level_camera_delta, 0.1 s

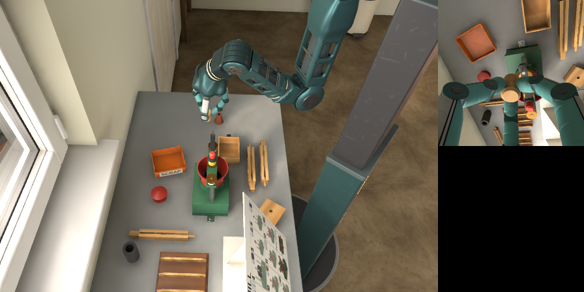R -13 749 735, -7 100 -1, 74 4 -68, 17, tips 0 -16 151, 14 8 151, -15 9 152. Base. Camera 1042, 2 78 63, 100 -3 0

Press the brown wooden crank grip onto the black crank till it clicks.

R515512485499498500507t500530480i466483474m540482468 B500500500
